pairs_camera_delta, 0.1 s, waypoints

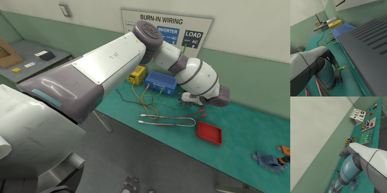R 590 279 186, -2 -64 77, 99 8 9, 119, tips 21 -14 152, 30 130 154, 6 130 155. L 294 56 717, 7 51 86, 90 34 -27, 0, tips 25 -45 132, 27 -70 135, 9 -56 79. Base. Head 26 51. Camera 623, 0 -63 -77

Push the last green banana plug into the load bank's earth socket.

R: position x=+0 y=+0 z=-1 rotation rx=+0.1 ry=+0.1 rz=+0.2 thumb thumb_x=+0 thumb_y=+0 thumb_z=+0 | L: position x=+4 y=-6 z=+5 rotation rx=+0.2 ry=+0.2 rz=-0.1 grip=+1 thumb thumb_x=+5 thumb_y=-21 thumb_z=-12 index index_x=+4 index_y=+18 index_z=-11 middle middle_x=+0 middle_y=+1 middle_z=+1 | base forward=+0 left=+0 turn_left=+0.0 | head pan=-0.8 tilt=-0.2
